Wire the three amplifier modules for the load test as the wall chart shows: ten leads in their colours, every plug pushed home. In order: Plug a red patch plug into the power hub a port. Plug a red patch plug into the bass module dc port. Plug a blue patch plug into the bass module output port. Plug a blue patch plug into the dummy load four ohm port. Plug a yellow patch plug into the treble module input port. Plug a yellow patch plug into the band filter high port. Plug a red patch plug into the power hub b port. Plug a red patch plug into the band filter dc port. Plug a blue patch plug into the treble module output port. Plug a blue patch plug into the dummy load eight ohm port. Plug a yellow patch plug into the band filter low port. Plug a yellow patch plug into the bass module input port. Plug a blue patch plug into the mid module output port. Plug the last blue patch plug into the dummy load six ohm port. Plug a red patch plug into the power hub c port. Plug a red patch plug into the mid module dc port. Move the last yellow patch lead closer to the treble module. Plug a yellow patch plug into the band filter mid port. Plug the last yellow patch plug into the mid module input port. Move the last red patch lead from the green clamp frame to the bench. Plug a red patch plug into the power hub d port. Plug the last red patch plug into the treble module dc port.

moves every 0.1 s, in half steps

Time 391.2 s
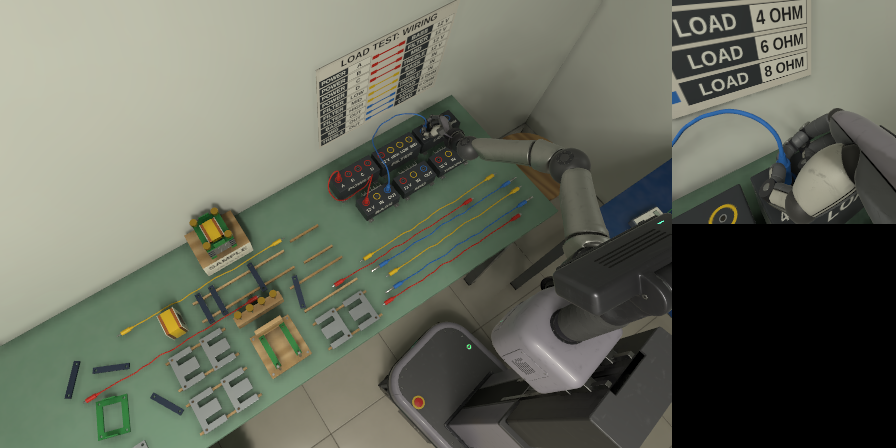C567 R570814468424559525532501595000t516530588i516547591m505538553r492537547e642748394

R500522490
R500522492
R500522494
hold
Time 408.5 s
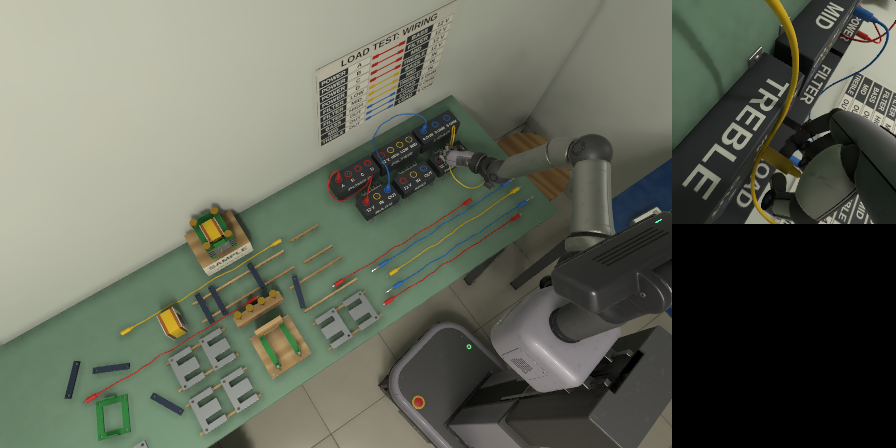C567 R591819452490544589401504487008t510524590i515551591m505538553r492536547e647733393

R498488496t500501499e508494498
R498490496
hold
Rt502500501i500502501m500499504r500499503
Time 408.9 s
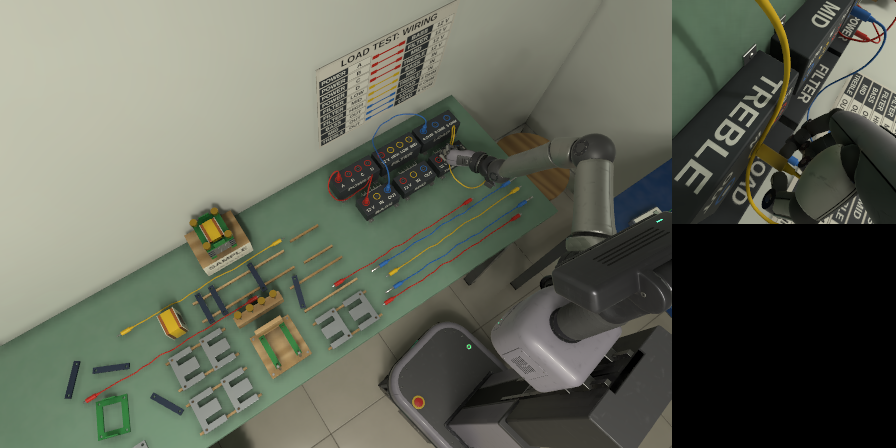C567 R591818452490544589401504487007t510525589i515551591m505538553r492536547e648732393

Rt503500501i499503501m500498506r500498505
Rt503500501m500499506r500498506
Rt502504501i500496501m500500506r500499505
Rt502505500
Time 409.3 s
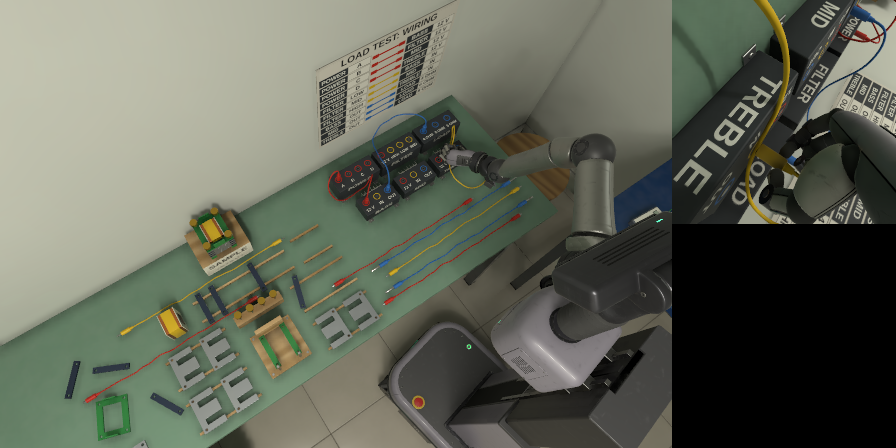C567 R591818452490544589401504487004t514527591i515551592m505536561r492534554e648732393

R500498498i501495500r500500502
Rt501498500i501494500
Rt501504497i501493496m500500499r500500499
Rt501512493i502488492m500500497r500500498
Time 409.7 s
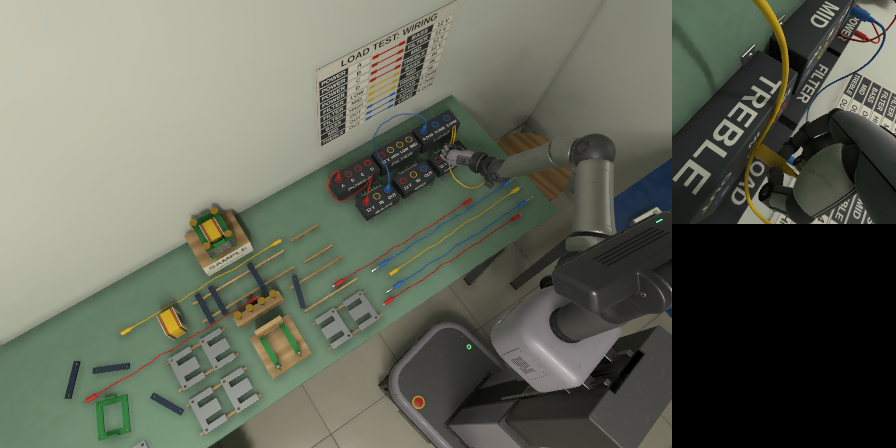C567 R591818452490544589401504487002t515528590i515547592m505537562r492534555e648732393

Rt502518489i503485488r500500497
Rt502517490m500500497
Rt502517491i502484489m500500497r500500498
Rr500500498
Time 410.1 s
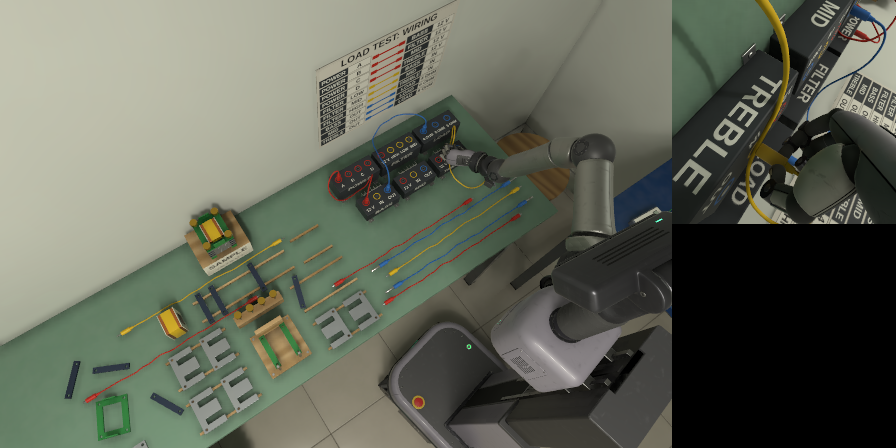C567 R591818452490544589401504487000t515530589i516547591m505537558r492534552e648732393

Rm500500497r500500498
hold
Rm500500498r500500498
Rm500500498r500500498
hold
R498500498500500506500
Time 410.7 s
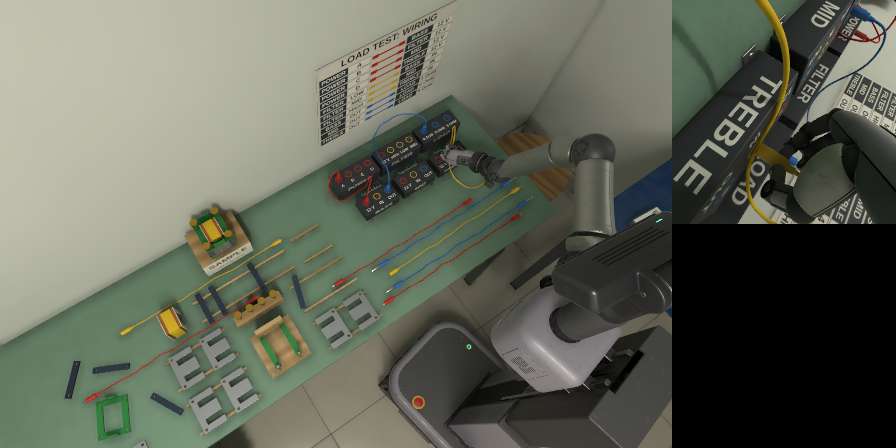C567 R591818452490544589401504487000t515530590i516547591m506537554r492534549e648732393

R498506496498500516500m500501499r500501499
R500512494496500522500
R504514494496500524500
R506518496496500520500
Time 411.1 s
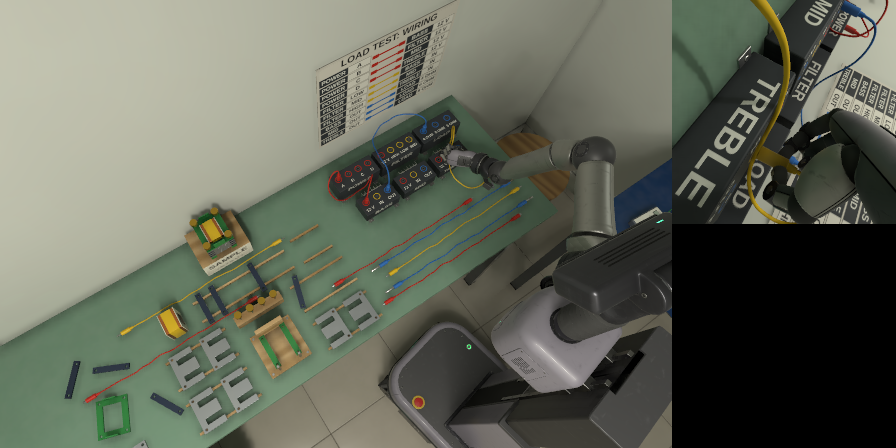C567 R591818452486544589401495487000t512530589i516547591m506538553r492535548e650735393

R508520502498500518500r500501499
R504522504498500514500
R502526504
R500526502
